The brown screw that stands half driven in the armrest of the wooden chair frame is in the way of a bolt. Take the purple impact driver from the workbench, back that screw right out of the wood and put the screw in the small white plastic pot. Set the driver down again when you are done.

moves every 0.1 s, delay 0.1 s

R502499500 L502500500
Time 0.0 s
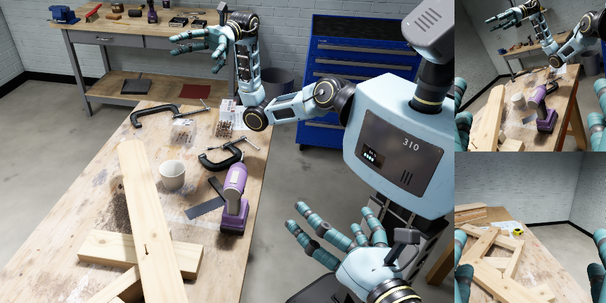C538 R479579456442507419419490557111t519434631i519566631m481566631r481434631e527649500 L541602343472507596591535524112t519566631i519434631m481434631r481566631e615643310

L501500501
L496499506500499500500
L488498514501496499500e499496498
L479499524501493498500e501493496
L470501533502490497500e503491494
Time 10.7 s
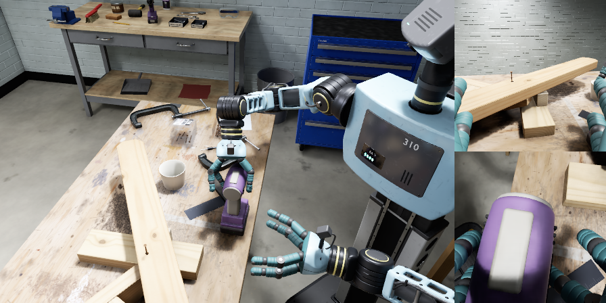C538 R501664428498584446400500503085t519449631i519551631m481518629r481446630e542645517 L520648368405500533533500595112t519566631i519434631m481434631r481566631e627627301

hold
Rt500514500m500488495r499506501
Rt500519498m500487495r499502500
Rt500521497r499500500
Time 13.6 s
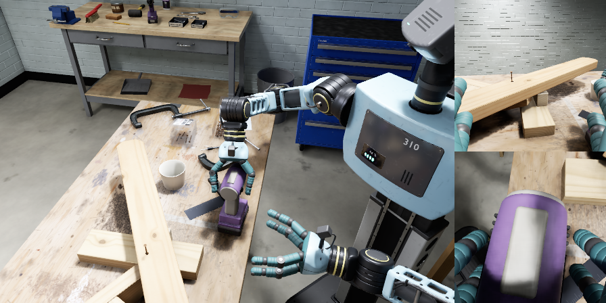C538 R502666427494584446401500511077t519454631i519547631m481547630r481454631e543646518 L520648368405500533533500595112t519566631i519434631m481434631r481566631e627627301

R506507499500509500500
R504504500500506500500
hold
hold
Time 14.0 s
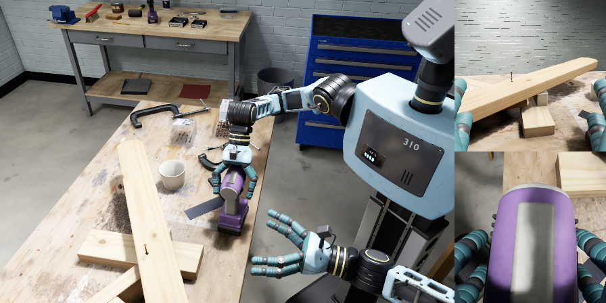C538 R504668427489584447402500521076t519454631i519547631m481547631r481454631e547648518 L520648368405500533533500595112t519566631i519434631m481434631r481566631e627627301

hold
Rt500504500i500494500m500494500r500505500
hold
Rt500504500m500494500r500505500
Rt500504500i500495500m500494500r500505500
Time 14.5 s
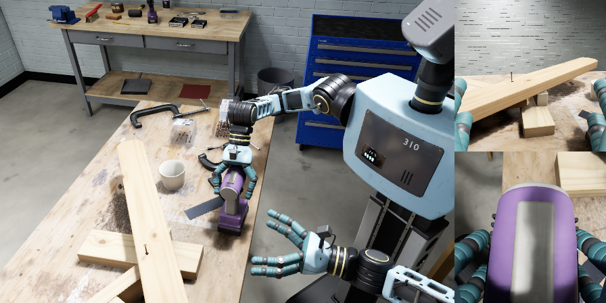C538 R503668427489584447402500522069t519457631i519542631m481542631r481458631e547649518 L520648368405500533533500595112t519566631i519434631m481434631r481566631e627627301

Rt500504500i500495500m500494500r500505500
Rt500504500i500495500m500495500r500505500
Rt500504500i500495500m500495500r500505500
Rt500505500i500495500m500495500r500505500
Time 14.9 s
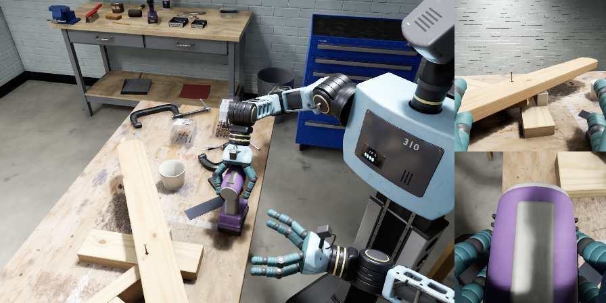C538 R503668427489584447402500522060t519461631i519538631m481537631r481462631e547648518 L520648368405500533533500595112t519566631i519434631m481434631r481566631e627627301

Rt500505500i500495500m500495500r500505500
Rt500505500i500495500m500495500r500505500
Rt500505500i500495500m500495500r500505500
Rt500505500i500495500m500495500r500505500
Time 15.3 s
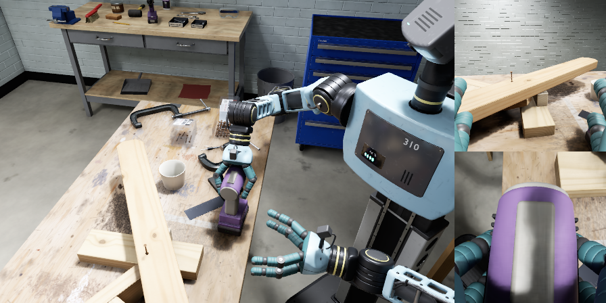C538 R503668427489584447402500522048t519468631i519532631m481531631r481468631e547648518 L520648368405500533533500595112t519566631i519434631m481434631r481566631e627627301

Rt500506500i500501500m500495500r500505500
Rt500506500i500501500m500495500r500499500
Rt500506500m500495500r500498500
Rt500506500m500495500
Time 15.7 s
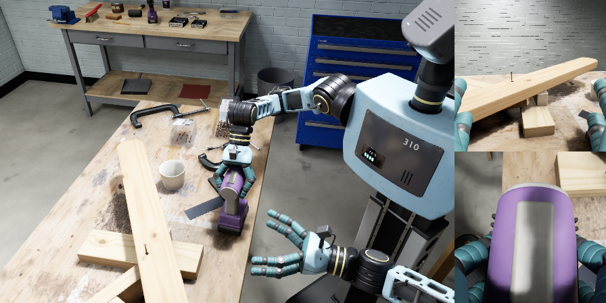C538 R503668427488584447402500522040t519475632i519532631m481526631r481471631e547648518 L520648368405500533533500595112t519566631i519434631m481434631r481566631e627627301

Rt500505499i500493499m500494499r500508499
Rt500513495i500479495m500481493r500521494
Rt500520492i500468489m500469487r500532488
Rt500522491i500466487m500466484r500529488
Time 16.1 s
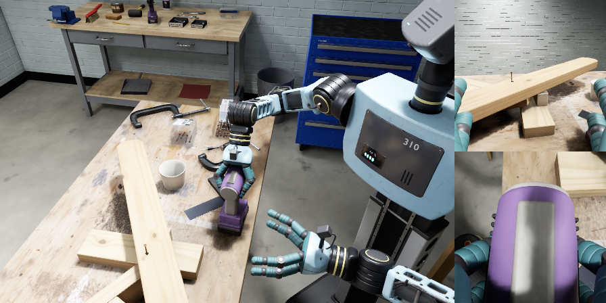C538 R503669427488584447402500521033t519478631i519528630m481523631r481478630e547648518 L520648368405500533533500595112t519566631i519434631m481434631r481566631e627627301

Rr500526489
hold
Ri500469488
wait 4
R502498500
hold
hold
R500486498
R498474495
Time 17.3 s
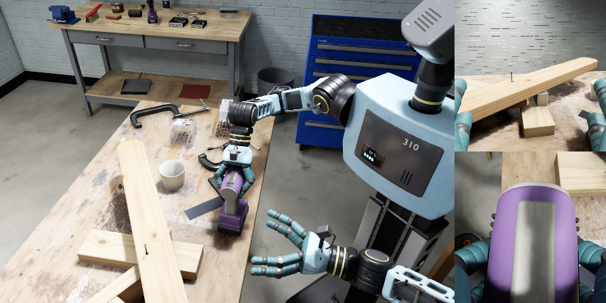C538 R503669427488584447402500521033t519478630i519527630m481523631r481479630e546648518 L520648368405500533533500595112t519566631i519434631m481434631r481566631e627627301

R492460489496500500500
R487453485492499501500
R485449483485499502500
R484453483480498503500
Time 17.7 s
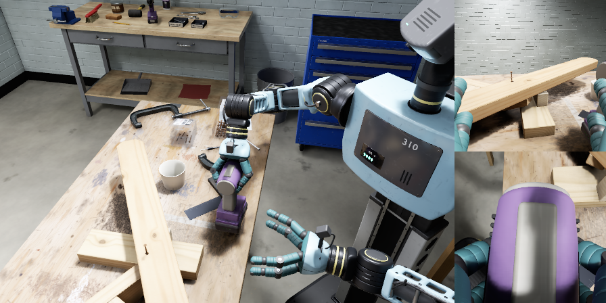C538 R501659424489582444402501521032t519479630i519527630m481523631r481478630e540645517 L520648368405500533533500595112t519566631i519434631m481434631r481566631e627627301

R483457482477498503500
R482462481476498503500
R481464479476498503500
R480467478476498504500
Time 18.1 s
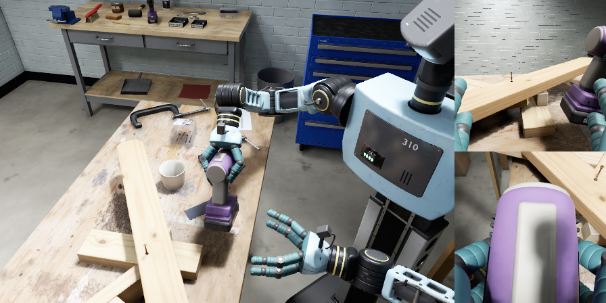C538 R494645417488566426402503518032t519479630i519527630m481523631r481478630e538647513 L520648368405500533533500595112t519566631i519434631m481434631r481566631e627627301

R480468477475498504500
R479468476475498504500
R479469475475498503500
R478470475475498503500
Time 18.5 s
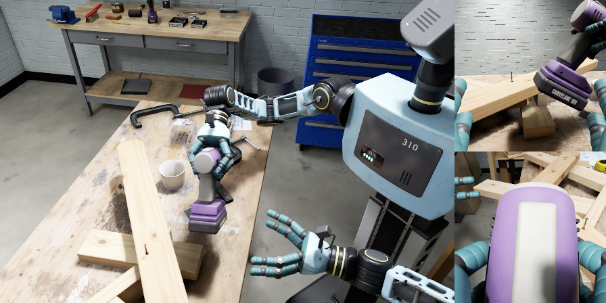C538 R487635409489543411401504515032t519479630i519527630m481522631r481478630e536653506 L520648368405500533533500595112t519566631i519434631m481434631r481566631e627627301

R477472474475498503500
R477474472475498503500
R476476471475498504500
R475479469475498504500
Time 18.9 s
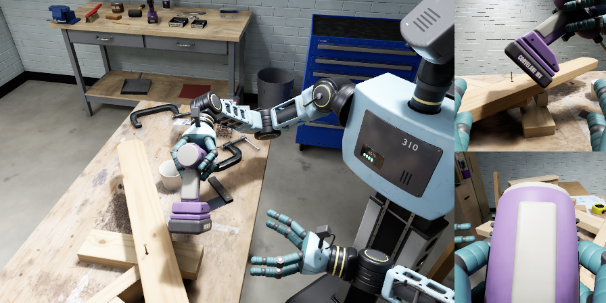C538 R477625399491514401401505510032t519479630i519527630m481522631r481478630e532660492 L520648368405500533533500595112t519566631i519434631m481434631r481566631e627627301

R474482468475498503500
R473486467475498503500
R473489466475499503500
R472492465475499503500
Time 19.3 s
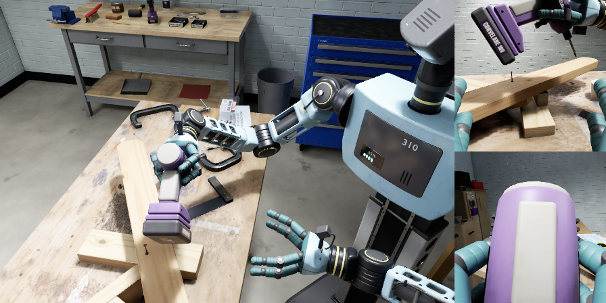C538 R467620389494486401400503506032t519479630i519527630m481523631r481478630e530664474 L520649368405500533533500595112t519566631i519434631m481434631r481566631e627627301

R472495464474499503500
R472497464475498503500
R473499463477498503500
R475499464481499502500
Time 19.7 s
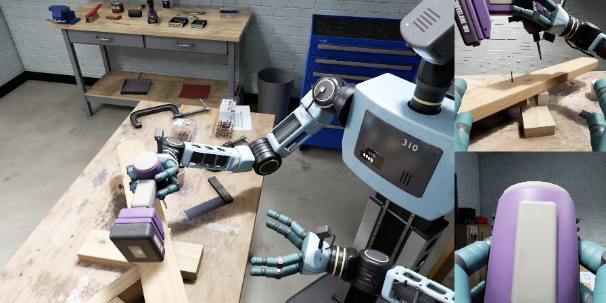C538 R458619379496462407400502503032t519479630i519527630m481522631r481478630e528663458 L520649368405500533533500595112t519566631i519434631m481434631r481566631e627627301

R485498473487499501500
hold
R502495495
hold
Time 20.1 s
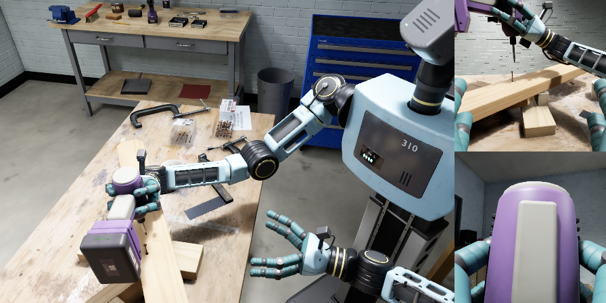C538 R450619369498448415400501501032t519479630i519527630m481522631r481479630e523653445 L519649368405500533533500595112t519566631i519434631m481434631r481566631e627627301

Rt500519492m500467483r500525490
hold
Rm500468484 L491497500501502501500
L471494500502506502500
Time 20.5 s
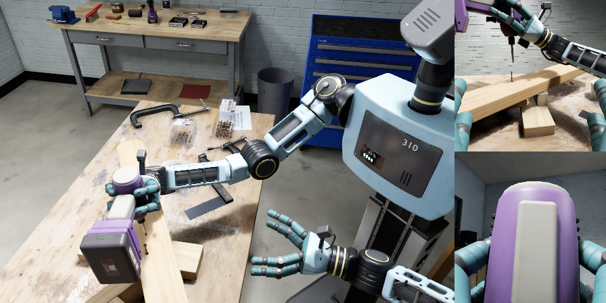C538 R450619369498448415400501502032t519479630i519527630m481522630r481478630e523653445 L520648368405500533533500595112t519566631i519434631m481434631r481566631e627627301

L452490500504509502500
L441487501504511503500
L441487500504511503500e464533523
R503495501498500501500 L446490498504509502500e462517521
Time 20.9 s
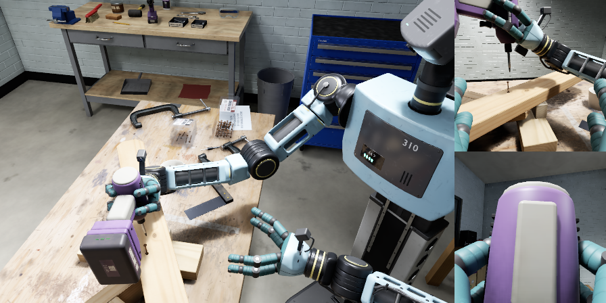C538 R450619369498448415400501502032t519479630i519527630m481522630r481478630e523653445 L504645369410496543543497590112t519566631i519434631m481434631r481566631e616634306

L451493497504507501500e456488517
L450492499504507501500
L446489502504509502500
R503496501 L443486508503509502500
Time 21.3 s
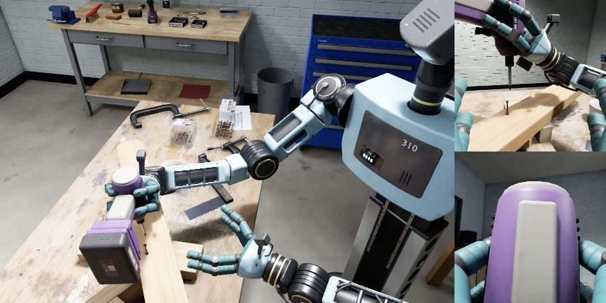C538 R450619369499447415400500502032t519479630i519527630m481522630r481478630e523653445 L486643368414491550551493586112t519566631i519434631m481434631r481566631e600627312

L442484515501507502500
L449484521500504501500
L458485524
L473488519
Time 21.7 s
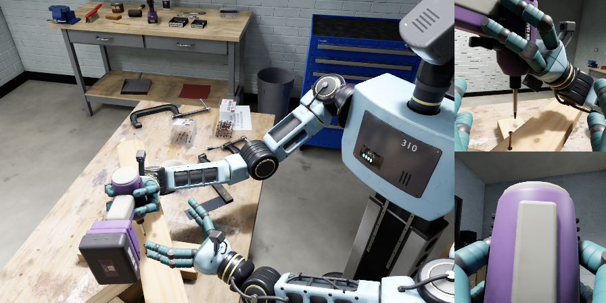C538 R450619369498447415400500502032t519479630i519527630m481522630r481478630e523653445 L467639372419489557558493581112t519566631i519434631m481434631r481566631e582620328

L487492512
hold
hold
hold
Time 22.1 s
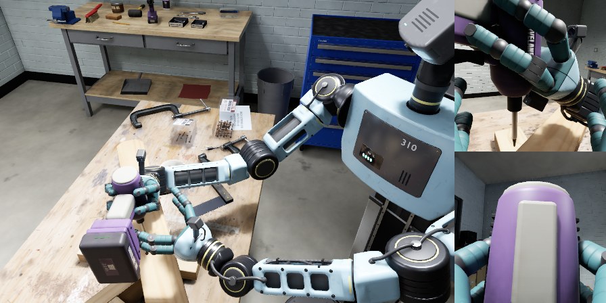C538 R450619370499447415400500502032t519479630i519527630m481522630r481478630e523653445 L461637376419489557558493581112t519566631i519434631m481434631r481566631e579620334

hold
hold
hold
L505497500
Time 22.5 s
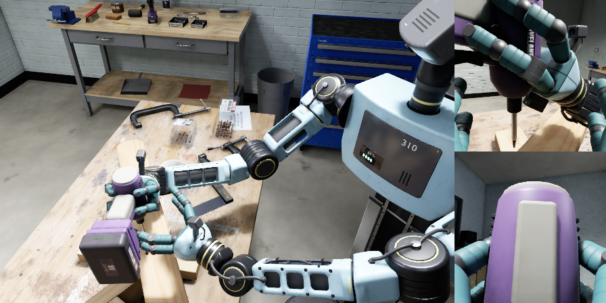C538 R450619370499447415400500502032t519479630i519527630m481522630r481478630e523653445 L461637376419489557558493581112t519566631i519434631m481434631r481566631e579620334

L507497501
L508496501
hold
hold
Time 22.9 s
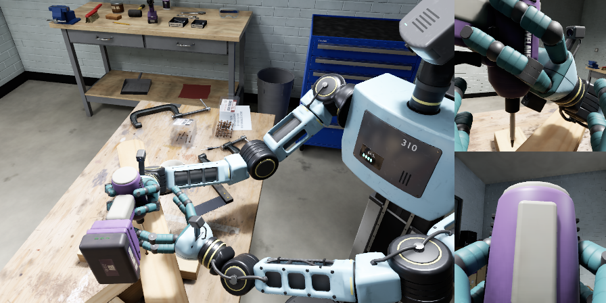C538 R450619370499447415400500502032t519479630i519527630m481522630r481478630e523653445 L462637377418489557558493581112t519566631i519434631m481434631r481566631e580620332

hold
hold
R505501499498501502500 L503504499500501503500
R506506498498502504500 L502509498499501505500
R507511498498502505500 L501514497499502507500
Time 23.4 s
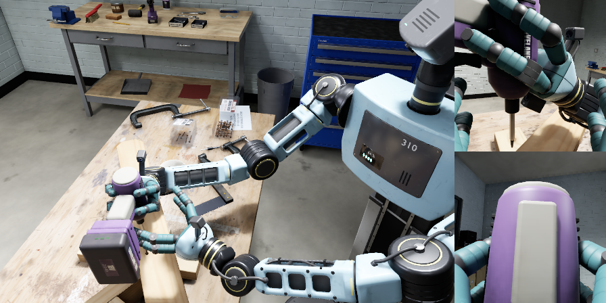C538 R450620369499447415400499502032t519479630i519527630m481522630r481478630e523653444 L462638376419487558559494581112t519566631i519434631m481434631r481566631e579621334

R506511498498502505500 L501514497499502507500
R506506498498501504500 L502509498
Rt500519493i500468487m500467483
hold
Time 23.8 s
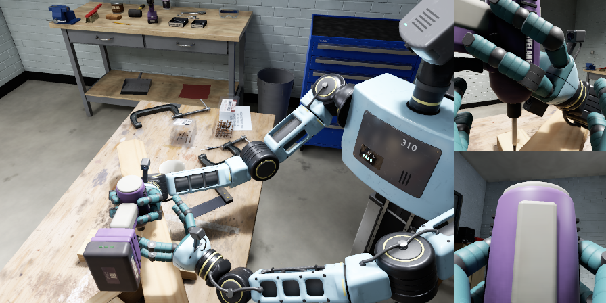C538 R451625369500446416400494504032t518479630i519527630m481522630r481478630e524653444 L461642375421483559560499580112t519566631i519434631m481434631r481566631e578626338

L505499500500500501500
hold
hold
hold
